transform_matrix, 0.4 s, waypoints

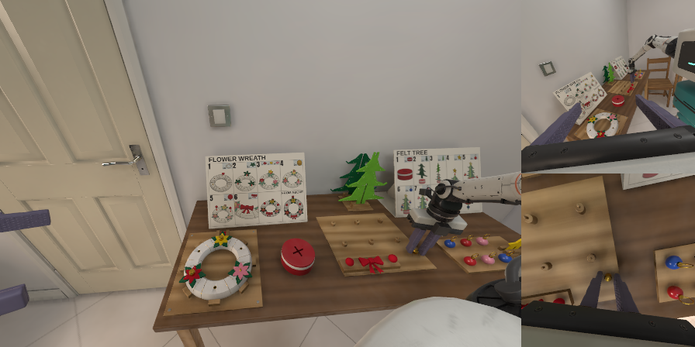R 166 -756 799, 0 0 -100, -77 -64 0, 28. L 437 97 1164, 3 -96 -28, -100 -2 -3, 128. Base. Head -36 30. Camera 143 -53 1364, 70 -51 -50, -59 -81 0
right matrix: 0.640 -0.768 0.005 0.166 -0.768 -0.640 0.000 -0.756 0.003 -0.004 -1.000 0.799; gripper: 0.028
left matrix: -0.019 -0.999 0.026 0.437 -0.281 -0.020 -0.959 0.097 0.959 -0.026 -0.281 1.164; gripper: 0.128
base: 0.000 0.000 0.000
head: -0.627 0.525

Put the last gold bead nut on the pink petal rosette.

right matrix: 0.627 -0.779 0.005 0.166 -0.779 -0.627 0.000 -0.756 0.003 -0.004 -1.000 0.799; gripper: 0.010
left matrix: -0.019 -0.999 0.026 0.437 -0.281 -0.020 -0.959 0.098 0.959 -0.026 -0.281 1.165
head: -0.625 0.526
